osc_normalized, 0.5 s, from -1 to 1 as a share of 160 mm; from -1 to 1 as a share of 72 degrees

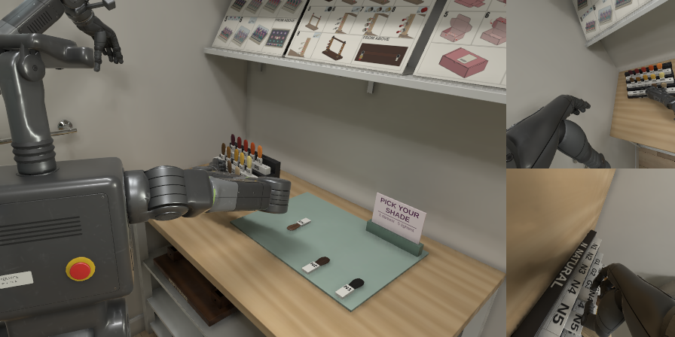R 569 -515 76, 28 -91 -31, 96 29 0, 10, tips 17 29 107, 18 64 108, 7 45 62, -10 43 55, -22 42 51. L 511 -123 508, 7 -4 -100, -86 50 -8, 96, tips 15 12 123, 21 -106 124, 4 -106 125, -13 -107 122, -28 -104 102. Base. Camera -660 -179 650, 87 -30 -39, -31 -95 3

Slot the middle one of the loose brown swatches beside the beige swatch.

[-0.002, -0.005, -0.058, 0.028, 0.005, -0.021, 1.00, -0.008, -0.026, 0.013, -0.007, 0.028, 0.014, 0.000, 0.000, 0.000, 0.000, 0.000, 0.000, 0.000, 0.000, 0.000, 0.000, 0.000, 0.000, 0.000, 0.000, 0.000, -1.00, 0.000, 0.000, 0.000, 0.000, 0.000, 0.000, 0.000, 0.000, 0.000, 0.000, 0.000, 0.000, 0.000, 0.000, 0.000, 0.000, 0.000, 0.000]
